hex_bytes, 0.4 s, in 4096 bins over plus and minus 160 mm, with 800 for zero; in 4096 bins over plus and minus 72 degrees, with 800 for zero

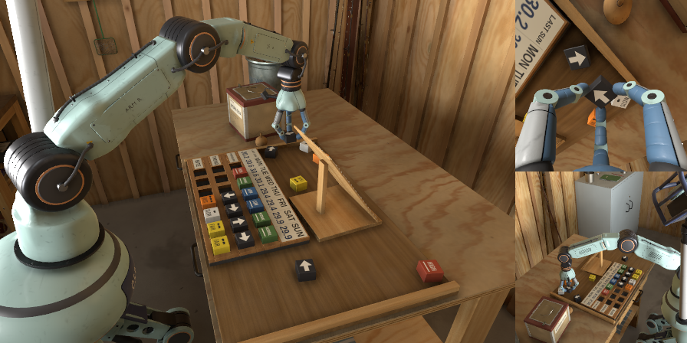R 85 500 1023, 0 100 1, 85 0 53, 40, tips 0 -28 146, 25 14 146, -24 13 146. Base. Camera 586, -2 53 85, 100 4 0

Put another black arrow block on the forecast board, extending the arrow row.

6AE3D97658007F780ED2E800800800800800800800800800800800800
